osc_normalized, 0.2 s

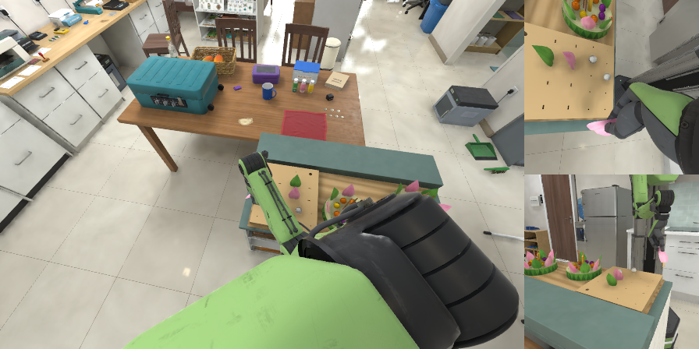R 430 -163 194, 45 23 -86, -82 -28 -50, 0, tips 15 39 124, 16 56 125, 7 45 63, -10 43 56. Base. Head -28 58. Camera 111 -33 897, 47 -25 -85, -47 -88 0

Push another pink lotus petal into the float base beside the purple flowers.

[-0.002, -0.006, -0.001, 0.000, 0.000, 0.000, 1.00, 0.000, 0.000, 0.000, 0.000, 0.000, 0.000, 0.000, 0.000, 0.000, 0.000, 0.000, 0.000, 0.000, 0.000, -0.147, 0.000, 0.000]
